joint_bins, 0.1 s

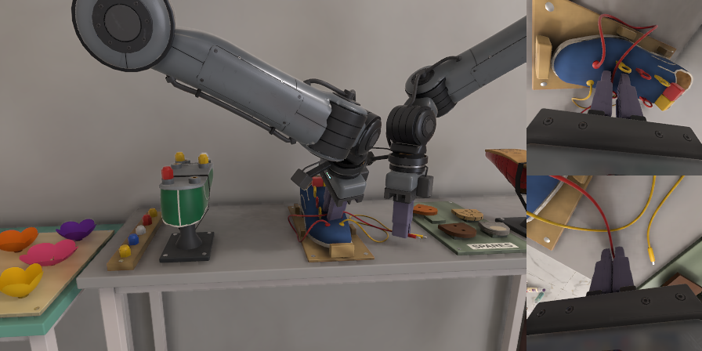R joints 31 28 -80 78 -51 -43 -109, 326 -135 33, 0 1 -100, 75 -66 0, 6. L joints 11 13 -81 80 38 -58 -31, 349 -1 72, 54 0 -84, 82 21 53, 12. Torso joints 654. Base. Camera -310 172 311, 97 -5 -24, -6 -100 -2

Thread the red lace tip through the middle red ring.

130 132 136 139 110 126 145 0 128 128 128 128 128 128 128 34 128 128 128 128
